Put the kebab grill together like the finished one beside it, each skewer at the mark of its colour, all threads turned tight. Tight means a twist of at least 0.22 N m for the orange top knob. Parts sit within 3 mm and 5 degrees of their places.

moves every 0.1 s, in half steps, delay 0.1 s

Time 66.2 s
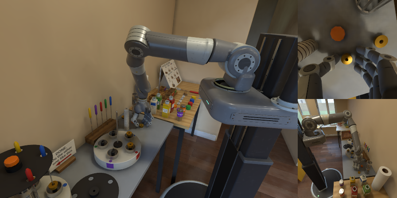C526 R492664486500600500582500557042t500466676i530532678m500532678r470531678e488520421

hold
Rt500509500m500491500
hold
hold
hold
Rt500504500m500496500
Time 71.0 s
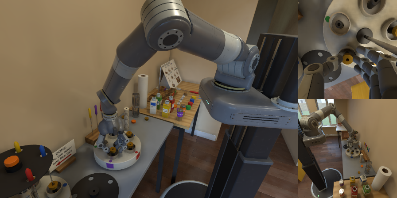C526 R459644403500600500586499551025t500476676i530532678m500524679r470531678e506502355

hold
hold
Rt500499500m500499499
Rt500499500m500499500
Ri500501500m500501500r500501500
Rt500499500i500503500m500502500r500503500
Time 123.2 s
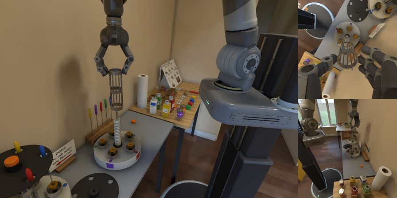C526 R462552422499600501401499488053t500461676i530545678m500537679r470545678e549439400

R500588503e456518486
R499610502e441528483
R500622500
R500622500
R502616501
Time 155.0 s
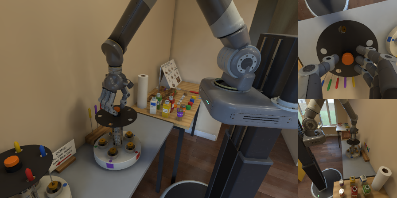C526 R463597422500600499454499411045t500465676i530532678m500533678r470532678e525452409

R500500500500392500500e505500531
R500500500499394502500
R500500500499406502500
R500500503500424500500
R500500500500456500500
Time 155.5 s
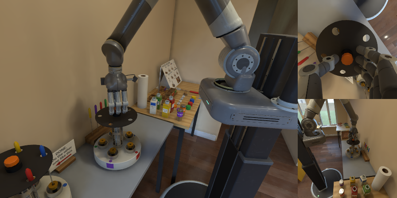C526 R463597423500600499544499410045t500465676i530532678m500533678r470532678e526452417

hold
hold
hold
R500500500500500500500t500504500i500497500m500496500r500496500
Rt500510500i500491500m500490500r500495500
Rt500505500i500496500r500495500
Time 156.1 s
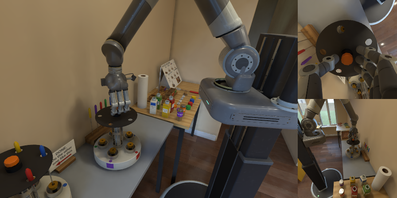C526 R462597422500600499550499413041t500467676i530531678m500531678r470531678e526452418

Rt500505500i500496500m500496500r500495500
Rt500499500i500496500r500495500
Rt500506498i500498499m500498499r500498499
Rt500517495i500493498m500491498r500494498
Rt500527489i500489496m500486496r500489496
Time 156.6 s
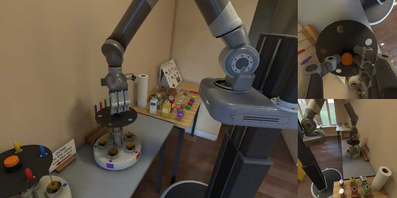C526 R462597422500600499550499413031t500471676i530524677m500525678r470524678e526452418

R500500500500506500500t500527488i500489496m500485495r500489496
R502500497500534500500t500525489i500491497m500482494r500491497
R503498495500566500500t500521492i500496500r500496500
R503498495501592498500t500518494i500500501m500481495r500500501
R502498494501608498500t500515495i500503502m500485496r500503501e494500454
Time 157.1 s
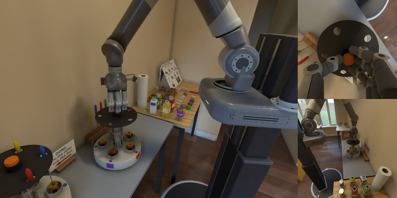C526 R462597423500600499516499401027t500477674i530512674m500527678r470512674e526453414

R501500496501612498500t500512496i500504502m500486497r500504501
R501500496501614498500t500509497i500505501m500488497r500505501
R500500497500614500500t500507498i500505502m500489498r500505502
R498500499503614500500t500505499i500504501m500490498r500504502
R498500499501614498500i500503501m500489497r500503501
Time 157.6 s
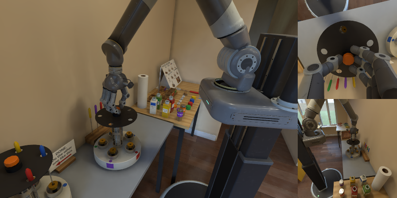C526 R463597423500600499420499440029t500476675i530517676m500528679r470518676e524453403

R497500500501612498500t500505498m500490497e493510451
R499500502501612498500t500505498m500491498r500502500
R500502503501612498500i500501500
R500502503500612500500t500507498m500489498
R502500504500612500500t500509497i500499500m500488497r500499500
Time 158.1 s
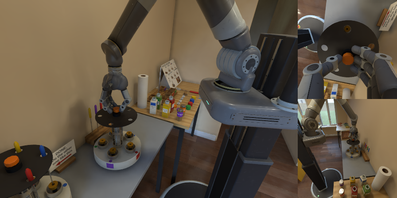C526 R462597422500600499410500544029t500474676i530520677m500527678r470521677e522456390

R502500504501612498500t500511497r500498500e491522444
R502502504501612498500
R504502505501612498500i500498500m500488497r500498500
R504502505500612497500t500509497i500499500m500490497r500499500
R504502505500612497500t500508498i500501500r500501500
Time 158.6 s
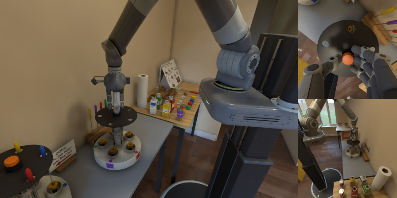C526 R462597422500600499497501600028t500474676i530518677m500526679r470519677e520463376

R505502503501614498500t500507498m500492498e490540441
R505502503501612498500t500506498i500502500r500502500
R506502502500612500500t500506498m500493498
R506502502500612500500m500492498
R506502502500612497500t500508497m500491497
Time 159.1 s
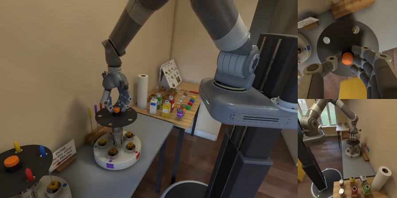C526 R462597423499600499588501548029t500473676i530520677m500526678r470521677e518475361

R504502501500614497500t500510497i500499500m500490497r500499500e490562449
R504502501500610497500t500512497i500498500r500498500
R504502501498598499500t500512496m500489497
R503502500500580500500
R503502500501544498500t500510497m500491498
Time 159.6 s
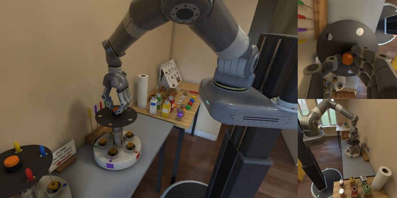C526 R462597423499600499587500451028t500474676i530518677m500526678r470519677e516489349

R503502500500514497500t500508498i500501500r500501500
Rt500507498m500492498
R503502500500498500500t500506498i500502500r500502500
Rm500492498
Rt500504499m500494498
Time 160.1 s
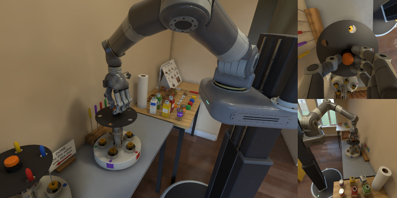C526 R462597423500600499580500440029t500474676i530519677m500526679r470520677e516491349

Rt500502499i500499500m500498499r500499500
Rt500499500i500499500m500501500r500499500
Rt500498500i500502500m500502500r500502500
Rt500497500i500504500m500504500r500504500
Rt500496500i500505500m500505500r500505500
Rt500493500i500510501m500506500r500509501
Rt500495500i500509501m500504500r500508501
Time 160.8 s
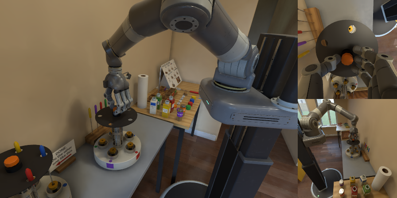C526 R462597423500600499580500440040t500468676i530525677m500531679r470525677e516491349

Ri500507501m500502500r500507501
hold
R500498500500494500500i500502500
R500500500500466500500
R500500500499434502500i500501500m500499499
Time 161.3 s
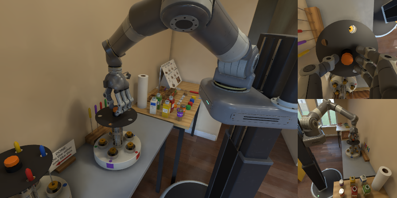C526 R462597423500600500587500450045t500465676i530532678m500533679r470532678e516489350

R500500500499410502500
R502498501500396500500
R500498500500390500500
R500500500500388500500
R502500501500388503500e509454546
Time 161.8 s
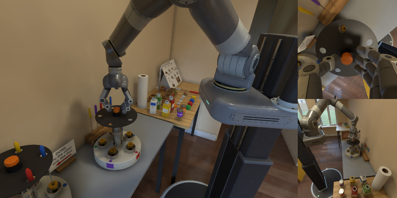C526 R462597423501600499589500545044t500465676i530532678m500532678r470532678e518474362

R500498500499388502500
R500498500500388500500
R500498500500390500500
R500500500499390502500
R500500500499390502500
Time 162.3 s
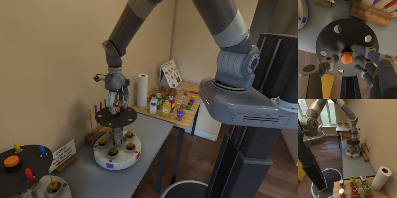C526 R462597423500600499501501600044t500465676i530532678m500532678r470532678e520463377

R500498500500390500500
R500498500500388500500
R500500500499388502500e506480546
R502500501499390502500
R502500501500390500500
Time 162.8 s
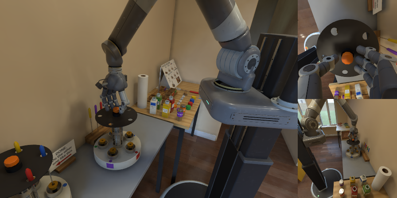C526 R463597423500600499412500547044t500465676i530532678m500532678r470532678e522456391

R500498500500390500500
R500500500499390502500
R500500500499388502500
R500500500500388500500
R500498500500390500500e506496533
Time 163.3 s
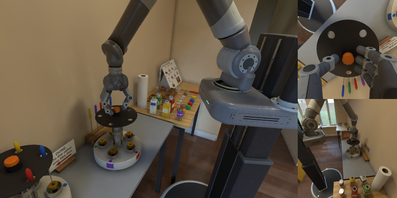C526 R462597423500600499418500443044t500465676i530532678m500532678r470532678e524453404

R500500500499390502500
R500500500499388502500
R500500503500390500500
R499500502500392500500
R500500500500404500500
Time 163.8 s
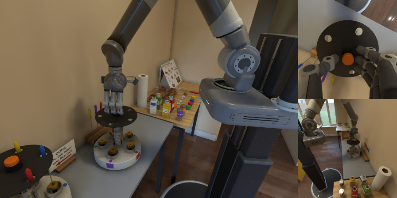C526 R462597423500600499511499401044t500465676i530532678m500532678r470532678e525453414

R500500500499422502500
R501500498499456502500
R500500500500486500500
hold
hold
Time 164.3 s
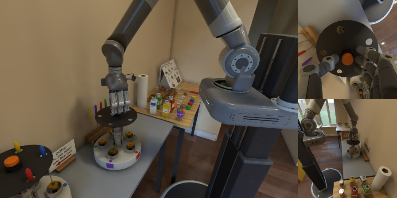C526 R462597423500600499548499412044t500465676i530532678m500532678r470532678e526453418

Rt500505499i500496500m500497500r500496500
Rt500506499i500490500m500491500r500495500
Ri500496500m500495500
Rt500505500i500496500m500496500r500495500
Rt500504500i500497500m500501500r500495500
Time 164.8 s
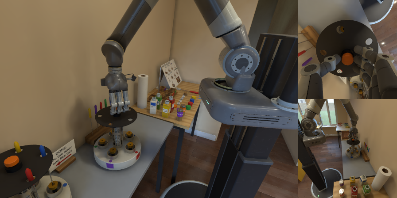C526 R462597423500600499547499412033t500470675i530526678m500527678r470527678e526453418

Rt500504500
Rt500503499i500499500m500498500r500499500
Rt500513495i500495498m500492498r500494498
Rt500523491i500489496m500486496r500489496
Rt500525490i500488496m500485496r500488496
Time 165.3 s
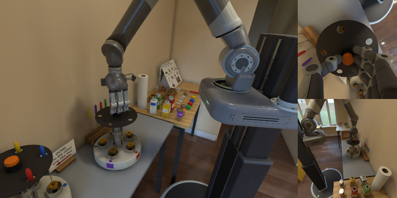C526 R462597423500600499547499412028t500475674i530519676m500527678r470519676e526453418

R502500497500506500500t500524490i500490497m500483495r500491497
R503500495500534500500t500520492i500495499m500481495r500496499e498498479
R503500495500566500500t500516494i500500501m500484496r500500501
R502500494501592498500t500512496i500504502m500486497r500503502
R502500494501606498500t500509497i500505502m500488497r500505502
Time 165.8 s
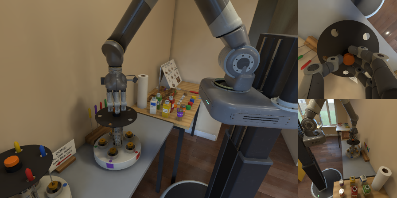C526 R462597423500600499503499400028t500477674i530512675m500528678r470512675e525453413

R501500496501612498500t500506498i500506502m500489498r500505502
R498500496500614500500t500504499i500505502m500491498r500505502
R498500496500614500500t500503499i500504501r500504501
R498500499501614498500i500503501e493506451
R499500502501612498500r500502500
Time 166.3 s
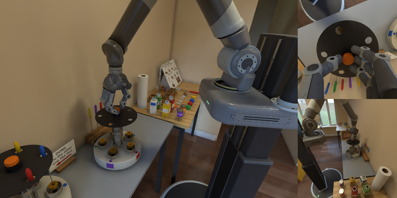C526 R463597422500600499413500451029t500475675i530519677m500528679r470519677e524453402

R499500502501612498500t500505499m500491498
R499500502501612498500t500507498i500499500m500491498r500499500
R499502502500612500500t500508497m500490497
R499502502500612500500e494516449
R500500503501612498500m500491498
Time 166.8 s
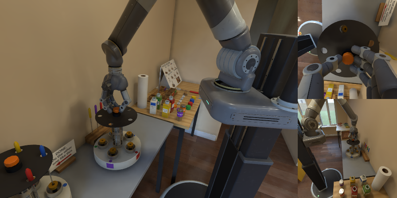C526 R462597422500600499416501555028t500475675i530518677m500527678r470518677e522457390

R500500503501612498500t500508498
R500502503501610498500
R502500504501610498500
R502502504501612498500t500508498m500492498
R503502502500612500500t500508498
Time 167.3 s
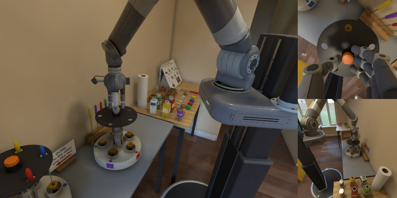C526 R462597422500600499510501600029t500474676i530518677m500526679r470518677e520463376

R503502502500612500500t500507498i500501500m500493498r500501500e490540441
R505502503501612498500t500506498
R503502502501612498500m500494498
R503502502500612497500t500506498i500501500r500501500
R506502502498612499500t500507498
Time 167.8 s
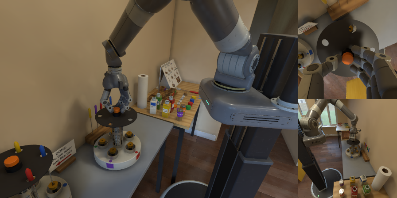C526 R462597422500600499593500537029t500473676i530519677m500526678r470519677e518475360

R504502501500612500500t500508498i500499500m500493498r500499500
R504502501500610497500t500510497m500492498
R504502501500598497500
R504502501500578497500
R504502501498544499500t500508498
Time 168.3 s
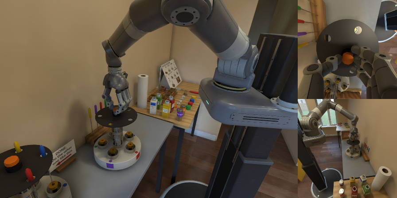C526 R462597422500600499584500445029t500474676i530518677m500526679r470518677e516489349

R506502499500514500500t500507498m500493498r500501500
Rt500506498i500501500
Rt500505498
R500500500500500500500m500494498r500501500
Ri500501500
hold
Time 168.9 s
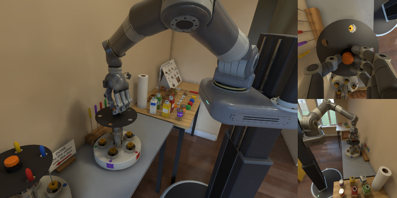C526 R462597422499600500579501439029t500474676i530519677m500527678r470519677e516491349

hold
Rt500504499
Rt500502500m500498500
Rt500499500m500501500
Rt500498500i500502500m500502500r500502500
Rt500497500i500504500m500503500r500504500
Rt500496500i500505500m500504500r500505500
Rt500493500i500510501m500506500r500510501
Rt500495500i500509501m500503500r500509501
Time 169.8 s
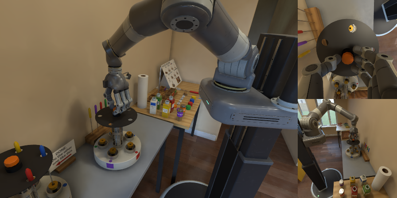C526 R462597422499600500580500440039t500469676i530525677m500531679r470525677e516490349

Rr500507501
Ri500504500m500500499
R500500500500498500500t500499500r500502500
R503500500498472499500
R504502501498438499500
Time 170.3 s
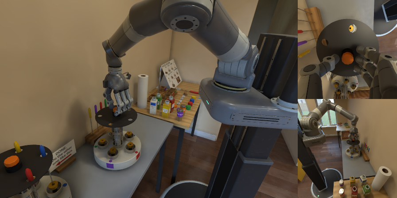C526 R462597422500600499585500447044t500466676i530532678m500533678r470532678e516489350

R503502502500412500500
R502500501502396501500
R500498500502390501500
R500498500500390500500
R500498500500388500500
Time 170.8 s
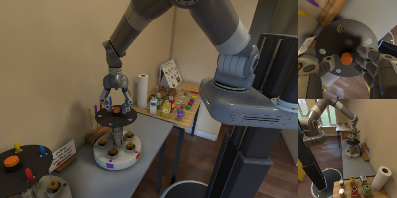C526 R463598422500600499591500541044t500465676i530533678m500533678r470532678e518474361

R500500500499388502500
R500500500499390502500
R500498500500390500500
R500498500500388500500e508468547
R500500500499388502500
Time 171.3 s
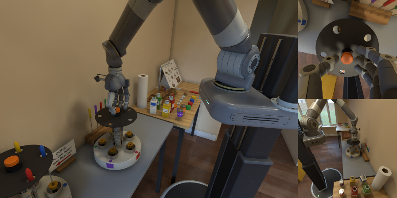C526 R462598422500600499505501600044t500465676i530533678m500533678r470532678e520463376

R500500500499390502500
R500498500500390500500
R500498500500388500500
R500500500499388502500
R502500501499390502500
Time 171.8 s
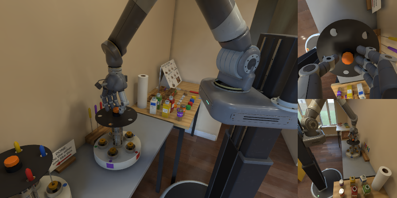C526 R462598422500600499414500550044t500465676i530533678m500533678r470532678e522456391

R502498501500390500500e507488539
R500500500500390500500
R498500499499388502500
R500500500499390502500
R502500501500390500500
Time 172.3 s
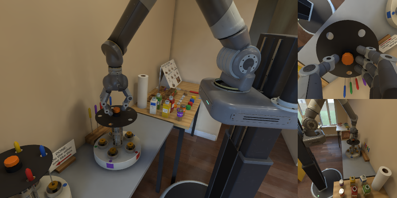C526 R462598422500600499415499447044t500465676i530533678m500533678r470532678e524453404

R500500500500388500500e506496533
R500500500499388502500
R500500500499390502500
R500500503500390500500
R500500500500400500500
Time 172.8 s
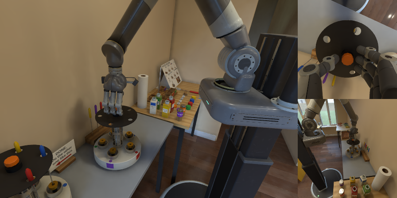C526 R463597423500600499508499400044t500465676i530533678m500533678r470532678e525453414

R498500499500416500500
R500500500500450500500
R502500501499482502500
hold
R501500498500502500500
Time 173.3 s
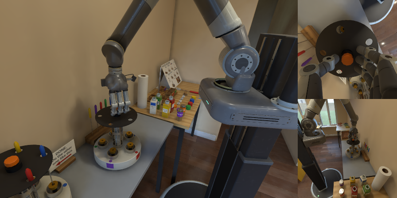C526 R463598423500600499548499412044t500465676i530533678m500533678r470532678e526453419

hold
Rt500503500i500498500m500498500r500498500
Rt500506500i500490500m500490500r500490500
hold
Rt500506500i500495500m500495500r500495500
